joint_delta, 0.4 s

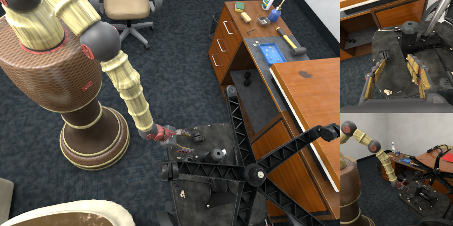R joints 0 52 67 43 125 36 29, 711 129 736, 57 48 -67, 56 -82 -11, 72. Torso joints 383. Camera 783 -298 1729, -22 45 -87, 82 56 9

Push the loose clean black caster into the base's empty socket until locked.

R489571433489368545547504
